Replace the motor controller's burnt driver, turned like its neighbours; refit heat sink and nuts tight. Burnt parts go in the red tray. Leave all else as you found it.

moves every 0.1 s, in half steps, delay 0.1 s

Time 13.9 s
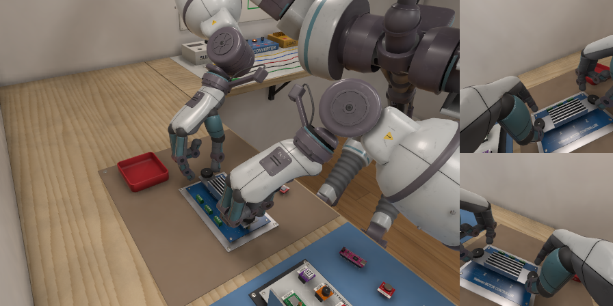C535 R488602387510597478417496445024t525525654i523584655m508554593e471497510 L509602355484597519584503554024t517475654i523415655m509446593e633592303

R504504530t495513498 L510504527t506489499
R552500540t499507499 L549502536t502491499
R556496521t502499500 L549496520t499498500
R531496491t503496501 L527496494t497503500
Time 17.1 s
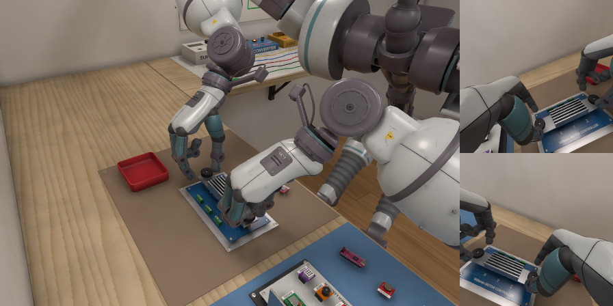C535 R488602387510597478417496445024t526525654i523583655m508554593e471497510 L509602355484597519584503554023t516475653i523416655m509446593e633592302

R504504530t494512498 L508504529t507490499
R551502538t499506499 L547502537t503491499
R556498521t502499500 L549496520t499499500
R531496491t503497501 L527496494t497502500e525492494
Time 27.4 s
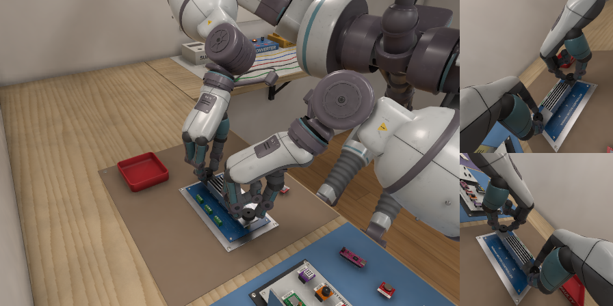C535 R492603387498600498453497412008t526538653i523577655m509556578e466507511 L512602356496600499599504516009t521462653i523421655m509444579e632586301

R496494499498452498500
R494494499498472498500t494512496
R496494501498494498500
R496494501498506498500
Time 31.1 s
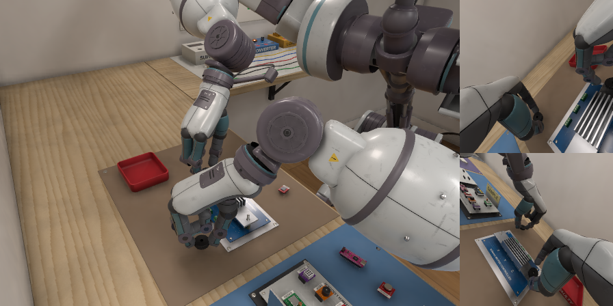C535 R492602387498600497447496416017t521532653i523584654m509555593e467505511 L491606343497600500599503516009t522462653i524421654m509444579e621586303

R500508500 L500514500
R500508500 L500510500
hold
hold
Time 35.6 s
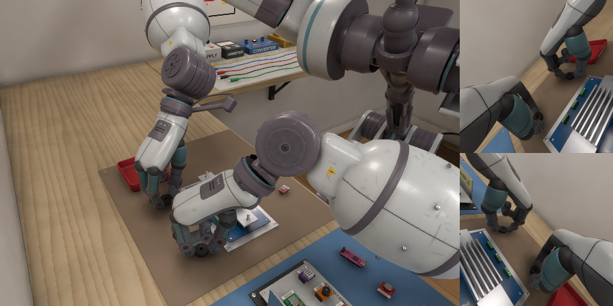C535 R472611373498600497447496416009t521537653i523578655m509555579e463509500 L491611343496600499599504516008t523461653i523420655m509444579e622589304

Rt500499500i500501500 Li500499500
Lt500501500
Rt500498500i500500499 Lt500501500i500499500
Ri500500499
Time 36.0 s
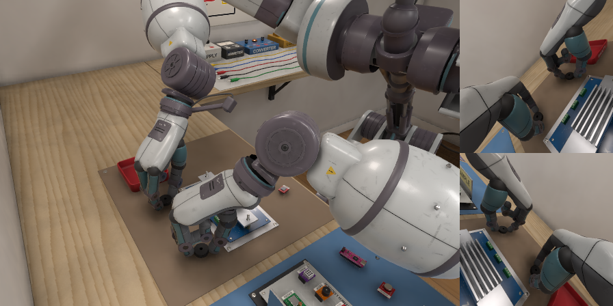C535 R471611373498600497447496416011t521537653i523581655m509555579e463509500 L491611343496600499599504516011t523462653i523418655m509444579e622589304

Rt500493500i499504499m500500501 Lt500506500i499496499m500500501
Rt500488500i499509500m500499506 Lt500511500i499491499m500501506
Rt500484500i498512500m500500507 Lt499516500i499490499m500502509
Rt500485500i499507500m500500507 Lt499516500m500502509
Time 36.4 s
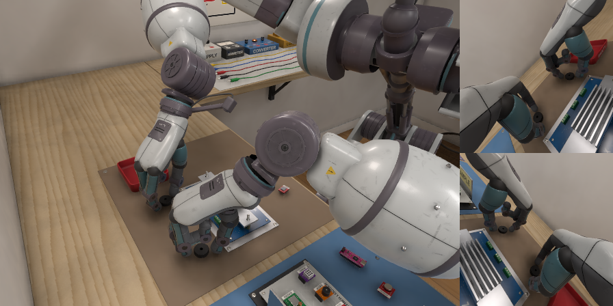C535 R471611373498600497447496416020t521530653i522587654m509555583e463509500 L491611343496600499599504516020t523469653i522412655m509445582e622589304

Rt501488500m500500507 Lt499512500m500500507
Rm500499506 Lt499509500m500499505
L502502502
Rm500500502
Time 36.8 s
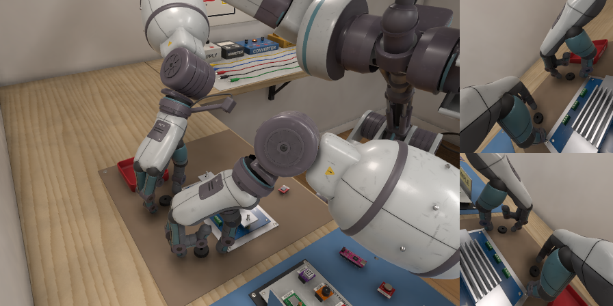C535 R471611373498600497447497416030t522522652i522592654m509554591e463509500 L491611343496600500599504516030t522477652i522407654m509446591e622588304

R502490502t500494501 L502490502t499507501m500500501
R502468502 L502468502
R506446507t500496501 L503444503500498500500t500505501
R508428519500498500500t500504500 L504426507t501496500
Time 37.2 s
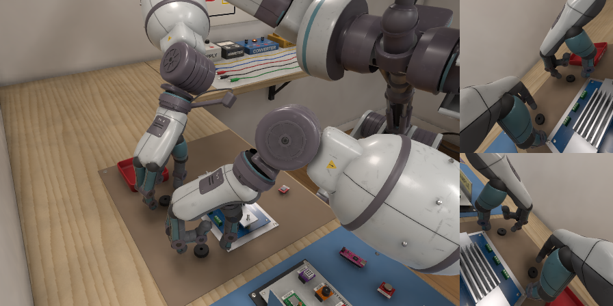C535 R471607373498600497447497416036t521517653i522592654m509554592e464508501 L491607343497600500599503516036t520483653i522407654m509446593e621587303

R513438540502494498500t500506500 L507428525500490498500t501493500
R522462565502490498500t500506500 L515448552500478498500e469464500
R528484584502486498500 L520472575500470498500e462472504
R530494590502486498500 L525490587501466496500
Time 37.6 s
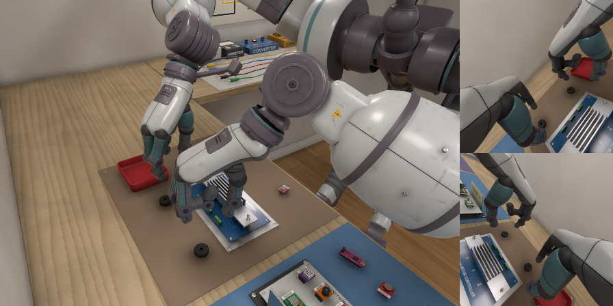C535 R476596384499600498451497413030t522523653i522592654m509554592e468505514 L494594350497600499596503527031t521477653i522407654m509446593e617580303

R531496587504486499500 L527504586501466496500
R530498583504486499500 L525512578499466496500
R525498570503488497500 L520524563499472496500
R520500553503492497500 L511538543502482498500e470514515
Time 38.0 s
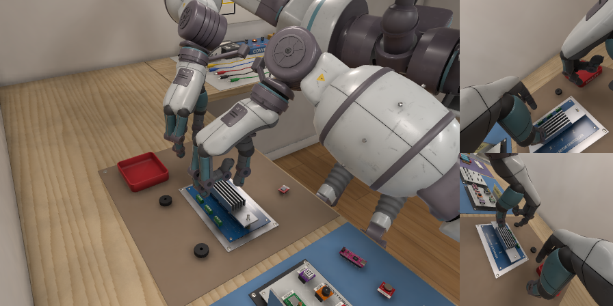C535 R482595402499600499460498408029t522524653i522592654m509554592e471514536 L500595367499600500587501550030t521477653i522407654m509446593e606579306

R511502530504494499500 L505544522502492498500e490518508
R506502509 L504542507e499518504
L502530502
R500500500
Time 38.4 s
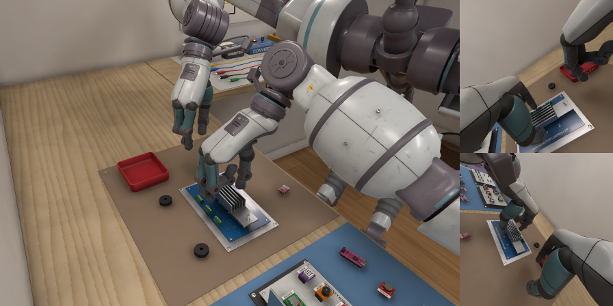C535 R484595408500600500464500407029t522524653i522592654m509554592e473520545 L501604372500600500584500555030t521477653i522407654m509446593e603582308

hold
hold
hold
Rt500499500i500502501
Rt499491502i499511502
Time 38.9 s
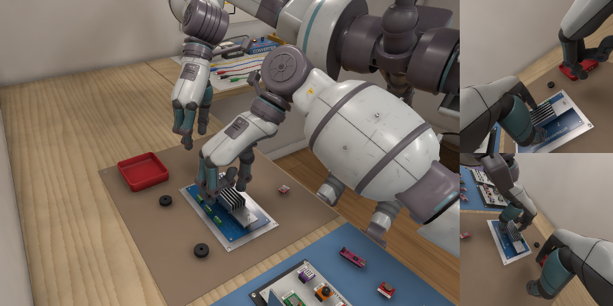C535 R484595408500600500464500407029t522524653i522592654m509554592e473520544 L501604372500600500584500555030t521477653i522407654m509446593e603583308

Rt499478502i499523502
Rt500469499i500530498
Rt501473497i501524496
hold
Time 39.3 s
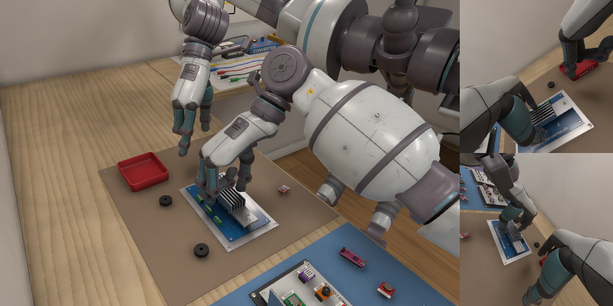C535 R484595408500600500464500407070t521497654i521620655m509554592e473520544 L501604372500600500584500555030t521477653i522407654m509446593e603583308

hold
hold
hold
Rt500507501i500496501 L500502500500498500500t500498500i500502500
R500500500498502500500t500511501i500493502 L500502500498498500500t500496500i500504500
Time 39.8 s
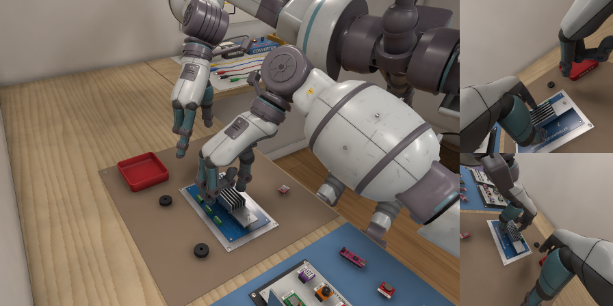C535 R484595408500600500464500407085t522487652i521629653m509554592e473520544 L501604372500600500584500555030t521477653i522407654m509446593e603583308

Rt500513501i500491501 L500502500t500496500
Rt500511500i500490500 Lt500496500i500503501
Rt500511500i500490500 Lt500496500i500503501
Rt500510500i500490500 Lt500496500i501504500
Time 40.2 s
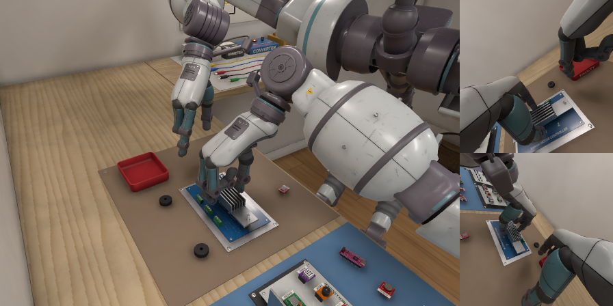C535 R484595408500600499463499407065t522501653i522618655m509554592e473520545 L501605372500600499583500555024t522473653i522411655m509446593e603583308

Rt500509497i500490500 Lt500496500i501507500
Rt501510491i500490495 Lt500496500i501506500
Rt502511484i501490490 L500498500t499501500i500505500
Rt502509485i502490485 L500496500t500496499i500505499
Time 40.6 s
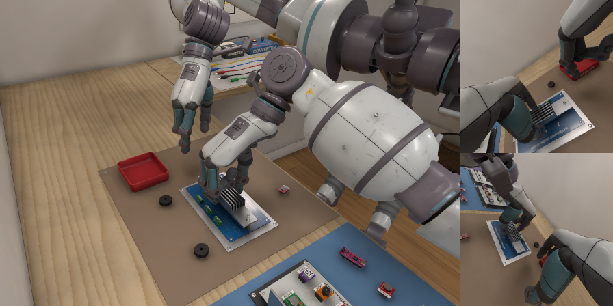C535 R484595408500600499463499407044t522514650i522604653m509554592e473520545 L501605372500600499583500555017t522469653i523417655m509446593e603583308

Rt501506489i503491486 L500492500t501485496i502515496m500500497
Rt500506495i502491491 L500486500t503474492i504523492m500501496
R500500502t500508498i502491497 L500480500t503472492i505526491m500500496
Rt500510499i501494499 L502476500t503472492i505527491m500500496
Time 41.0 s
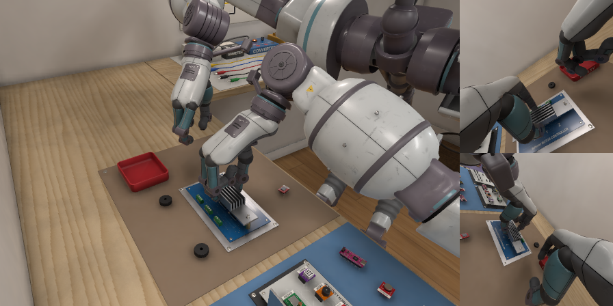C535 R484595408500600499463499407027t524525634i525591636m509554592e473520545 L501603372500600499583500555015t522467653i523419655m509446590e602583308

Rt500507500i501495500 L505464495500502500500m500500496
R500500498i500495500 L513454483500504500500m500500496
R507502484500510500500t500499500 L533462454500510500500m500500496e558480475
R514502468500522500500t500500499 L551478425502518500500e601490466
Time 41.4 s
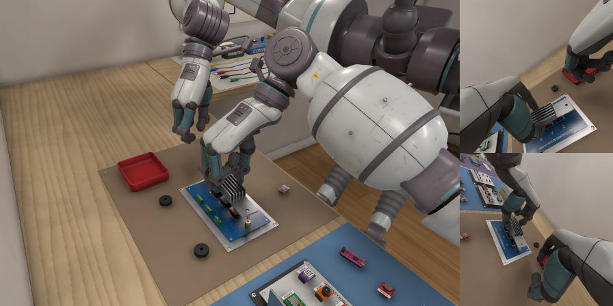C535 R484595408500600499463499407014t524534634i526583635m509554592e473520545 L502596370500600499584500554014t521466653i525419655m509446585e603579307

R520502453502532500500t500502500e490436416 L564486406502520500500i502527490m500500496e625498465
R523504444502538500500t500501499i500498499 L567490404502520500500e632502469
R524506442500540500500t500505498i501493497m500500497 L564492406500522500500e627502481
R523504444500540502500t500499500i500499500m499500500 L562492409500522500500m500499498e624502487
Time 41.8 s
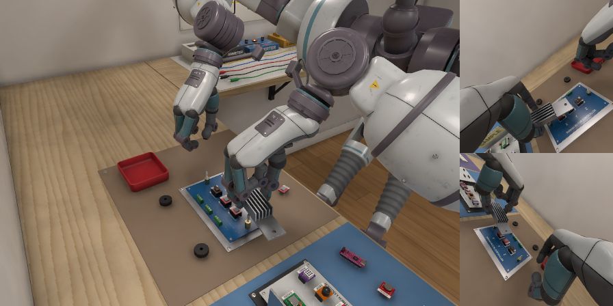C535 R488596399501600500444500417012t524535633i526580635m509554592e471508528 L514592352500600500591500542014t521467653i523419655m509446580e627578300

R523504446500540502500t500500501i500502501 L561490411502520500500e617498493
R523504448500538500500m500500502 L560492417502518500500e604496500
R517502457500530500500e507472408 L545492435500514500500
R510502471500520500500e502492436 L530494457500508500500
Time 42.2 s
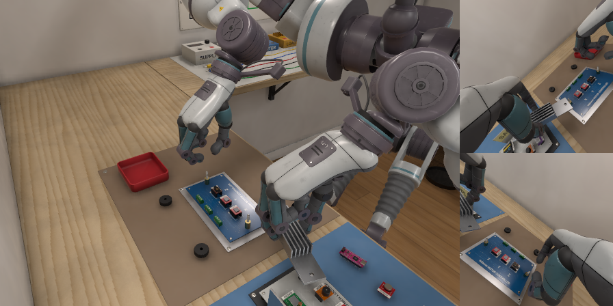C535 R492597388501600499422500437011t524536633i526579635m508554592e471495503 L527591333500600500596500528014t521467653i523419655m509445579e652577298

R505502487500510500500e499500467 L512498481500504500500
R502500498500504500500e499502488
hold
hold
